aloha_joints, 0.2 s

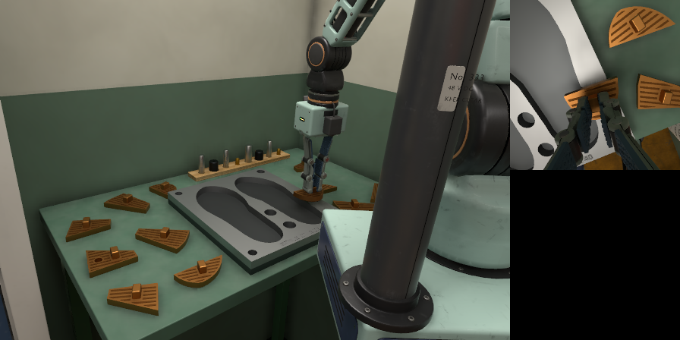R joints 0 25 20 125 -17 32 6, 403 122 928, 1 0 -100, 46 -89 1, 12. Torso joints 398. Base. Camera -376 280 1284, 92 -3 -39, -1 -100 5
[-0.009, 0.440, 0.358, 2.175, -0.301, 0.561, 0.110, 0.09, 0.398, 0.000, 0.000, 0.000]

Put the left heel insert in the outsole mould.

[-0.123, 0.382, 0.386, 2.281, -0.303, 0.524, 0.205, 0.00, 0.398, 0.000, 0.000, 0.000]
